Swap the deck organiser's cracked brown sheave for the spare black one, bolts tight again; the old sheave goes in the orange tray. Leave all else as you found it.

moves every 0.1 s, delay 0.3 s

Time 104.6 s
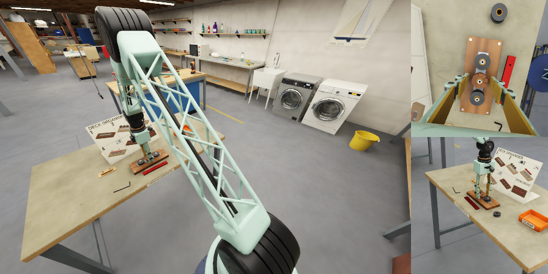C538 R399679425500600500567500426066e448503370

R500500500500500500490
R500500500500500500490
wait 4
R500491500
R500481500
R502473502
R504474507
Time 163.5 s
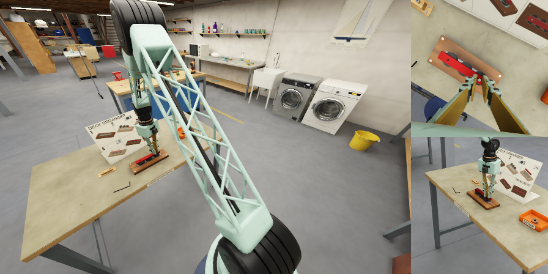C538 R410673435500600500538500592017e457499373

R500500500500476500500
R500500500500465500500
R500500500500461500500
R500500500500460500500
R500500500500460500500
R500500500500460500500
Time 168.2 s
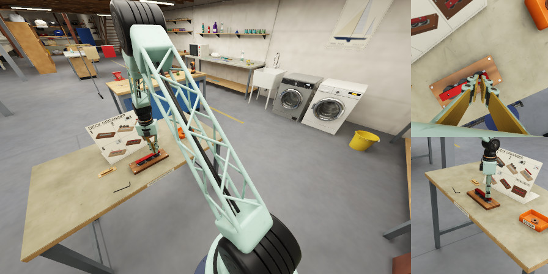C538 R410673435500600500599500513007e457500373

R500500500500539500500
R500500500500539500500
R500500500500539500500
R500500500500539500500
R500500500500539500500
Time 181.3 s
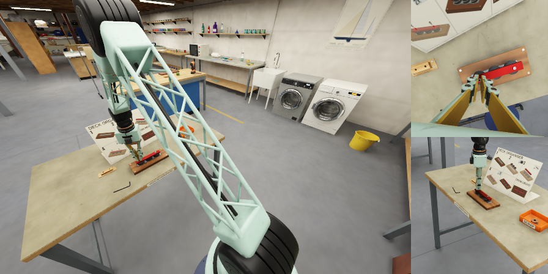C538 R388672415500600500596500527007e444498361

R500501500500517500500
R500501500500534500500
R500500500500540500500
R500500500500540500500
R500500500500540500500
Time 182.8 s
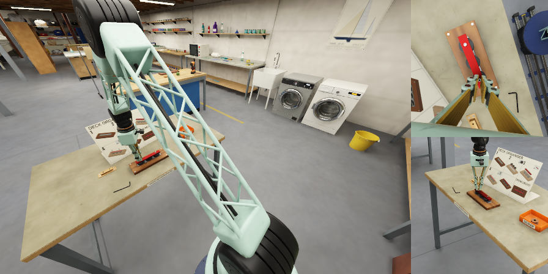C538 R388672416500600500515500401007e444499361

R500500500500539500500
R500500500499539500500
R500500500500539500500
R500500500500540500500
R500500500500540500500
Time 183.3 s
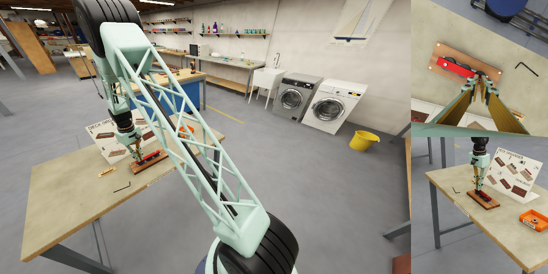C538 R388672416500600500442500419007e444499361

R500500500500539500500
R500500500500539500500
R500500500500539500500
R500500500500539501500
R500500500500540501500
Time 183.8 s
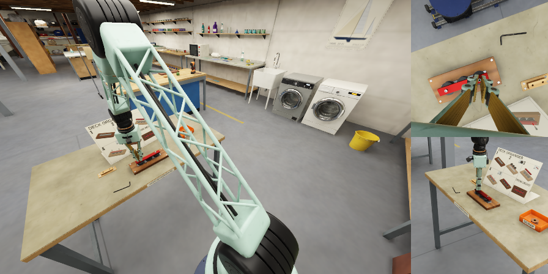C538 R388672416500600500402500481007e444499361

R500500500500540500500
R500500500499539499500
R500500500499539500500
R500500500500540501500
R500500500501539500500
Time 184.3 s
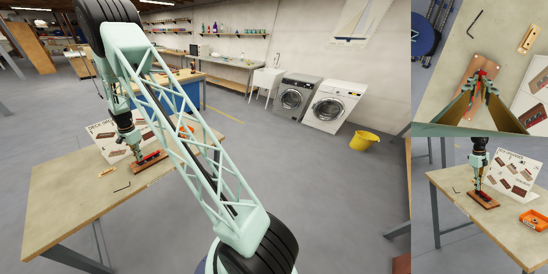C538 R388672416500600500416500554007e444499361

R500501500500539499500
R500501500499539500500
R500500500500540501500
R500500500500534500500
R500500500500523499500
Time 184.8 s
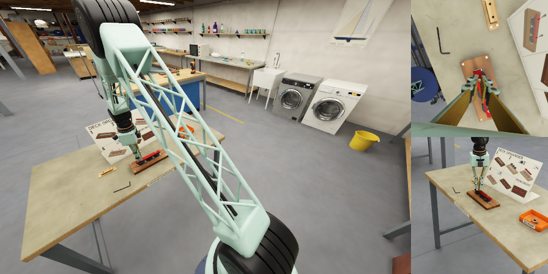C538 R388672416501600500477500597007e444499361

R500500500500514500510
R500500500501507501509
hold
hold
R500500500500492500500
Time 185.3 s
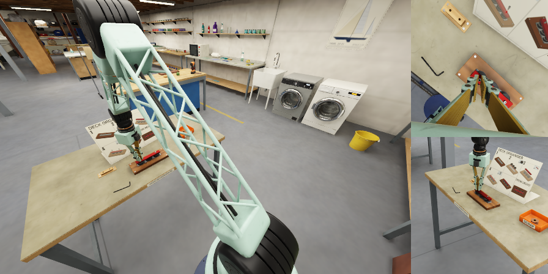C538 R388672416500600500525500597011e444499361

R500500500500476500500
R500500500500464500500
R500500500500460500500
R500500500500460500500
R500500500500460500500
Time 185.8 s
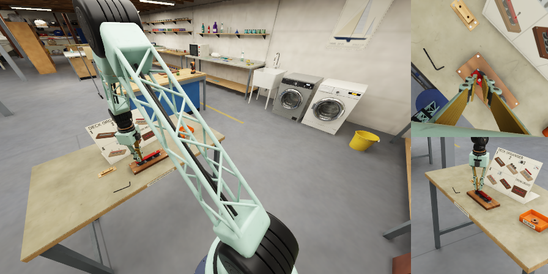C538 R388672416500600500501500600017e444499361

R500500500500461500500
R500500500500461500500
R500500500500460500500
R500500500500461500500
R500500500500461500500
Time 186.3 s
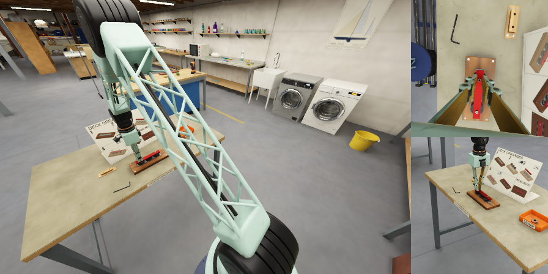C538 R388672416500600500432500573017e444499361

R500500500500461500500
R500500500500460500500
R500500500500460500500
R500500500500461500500
R500500500500461500500
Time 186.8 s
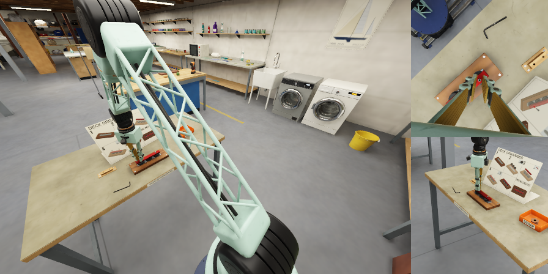C538 R388672416499600500400499505017e444499361

R500501500500460500500
R500500500500460500500
R500500500501461500500
R500500500501461500500
R500500500500461500500
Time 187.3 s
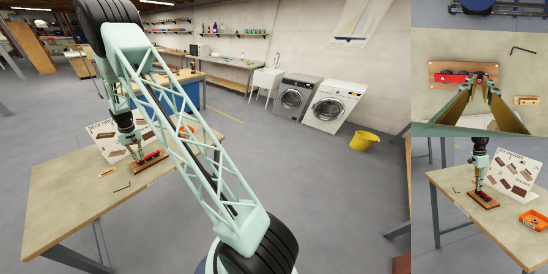C538 R388672416500600499424499435017e444499361

R500500500500460500500
R500500500500460500500
R500500500500460500500
R500500500500461500500
R500500500500461500500
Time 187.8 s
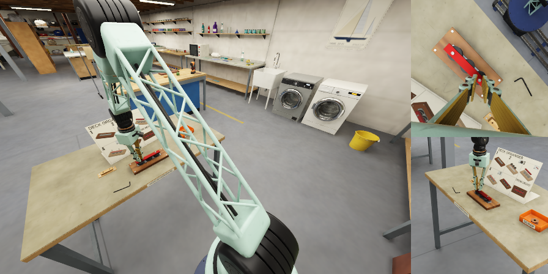C538 R388672416500600500491500400017e444499361

R500500500500461500500
R500500500500460500500
R500500500500461500500
R500500500500461500500
R500500500500461500500
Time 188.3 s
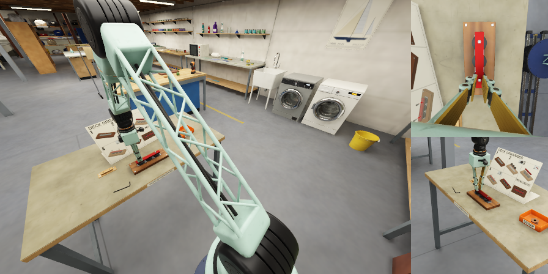C538 R388672416500600500562500421017e444499361

R500500500500460500500
R500500500500460500500
R500500500500462500500
R500500500500470501500
R500500500500480501500
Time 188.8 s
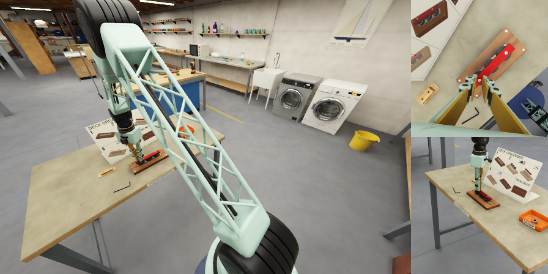C538 R388672416500600500599500487017e444499361

R500500500500491500500
hold
R500500500500500500500
R500500500500500500483
R500500500
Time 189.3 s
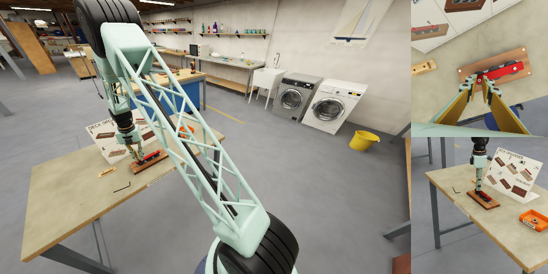C538 R388672416500600500596500527017e444499361

hold
hold
hold
hold
R500500500500517500500
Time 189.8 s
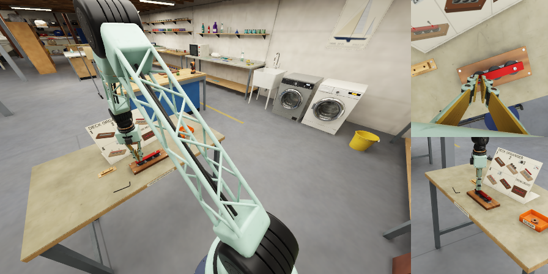C538 R388672416500600500596500527007e444499361

R500500500500534500500
R500500500500539500500
R500500500500539500500
R500500500500540500500
R500500500500539500500
R500500500500539500500
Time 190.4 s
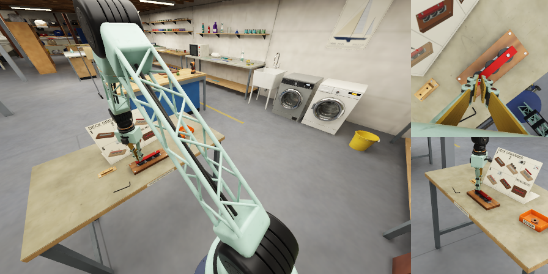C538 R388672416500600500598500479007e444499361

R500500500500539500500
R500500500500539500500
R500500500500540500500
R500500500500539500500
R500500500499539500500
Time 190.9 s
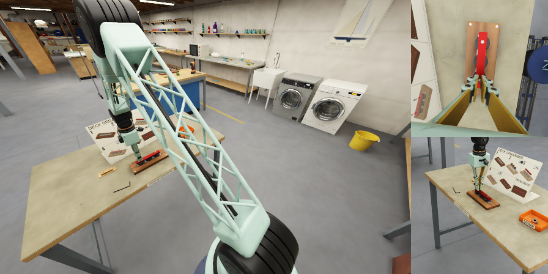C538 R388672416500600500556500417007e444499361

R500500500499539500500
R500500500500540500500
R500500500501540500500
R500500500500539500500
R500500500499539500500
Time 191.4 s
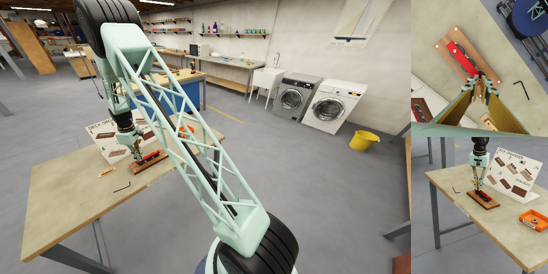C538 R388672416500600499483499401007e444499361

R500500500499539500500
R500500500501539500500
R500500500501540500500
R500500500500540500500
R500500501499539500500
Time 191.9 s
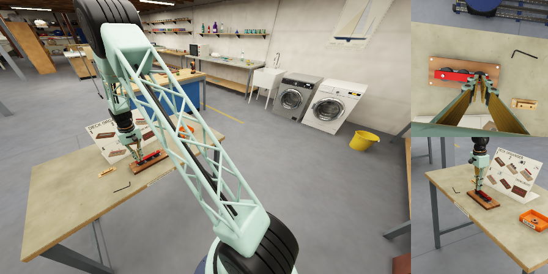C538 R388672416500600499420500440007e444499361

R500500500500539500500
R500500500500540500500
R500500500500540501500
R500500500500539501500
R500500500500539500500
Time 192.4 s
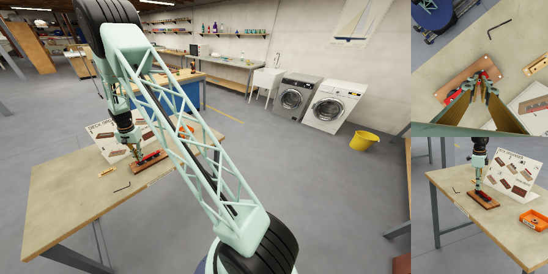C538 R388672416500600500401500513007e444499361

R500500500500539499500
R500500500500539500500
R500501500500539500500
R500501500500539500500
R500501500500540500500
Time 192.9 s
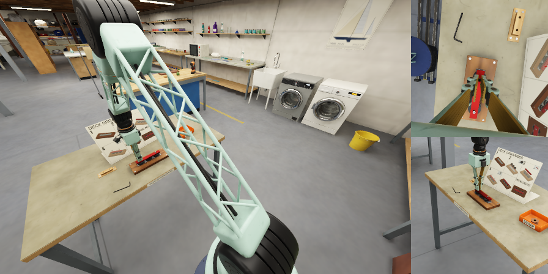C538 R388672415500600500437500578007e444499361

R500500500500539501500
R500500500500534500500
R500500500500524500500
R500500500500513500510
R500500500500505500509
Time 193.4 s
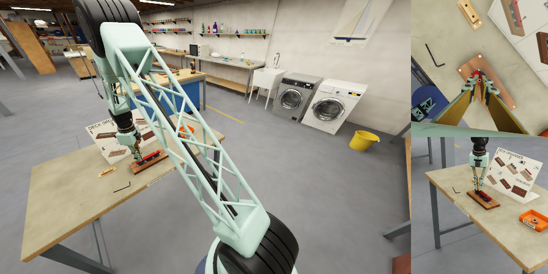C538 R388672416499600500507500600007e444499361

hold
R500500500500500500500
R501500500500492501500
R500500500500476500500
R500500500500464500500
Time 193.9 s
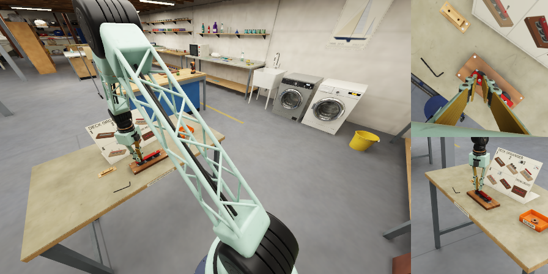C538 R388672416500600500525500597017e444499361

R499501500500461500500
R501500500500461500500
R500500500500460500500
R500500500500460500500
R500500500500461500500
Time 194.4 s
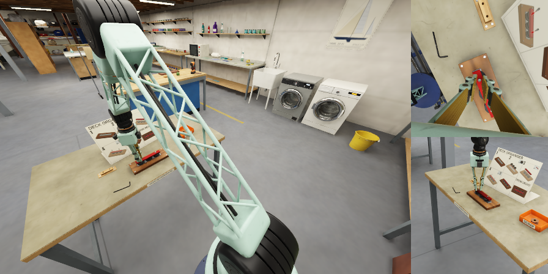C538 R388673416500600500471500596017e444499361

R500500500500461500500
R500500500500461500500
R500500500500461500500
R500500500500460500500
R500500500500461500500
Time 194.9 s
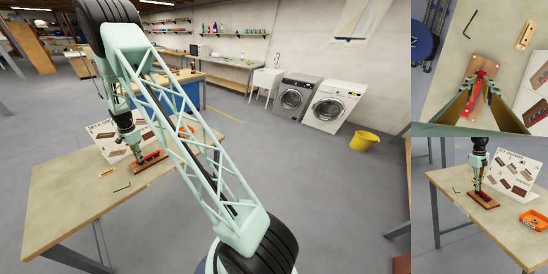C538 R388673416500600500413500549017e444499361

R500500500500461500500
R500500500500460500500
R500500500500461500500
R500500500500461500500
R500500500500461500500
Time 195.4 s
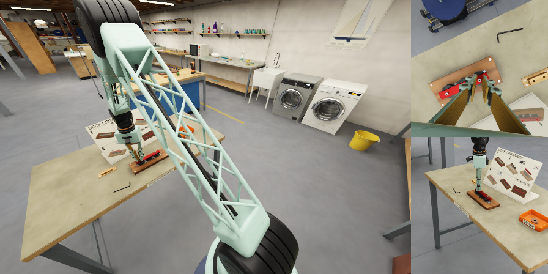C538 R388672416500600500403500475017e444499361

R500500500500461500500
R500500500500461500500
R500500500500460500500
R500500500500460500500
R500500500500461500500
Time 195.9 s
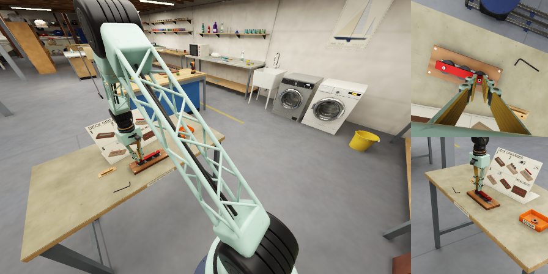C538 R388673416500600500447500415017e444499361

R500500500500461500500
R500500500500461500500
R500500500500461500500
R500500500501460500500
R500500500500460500500
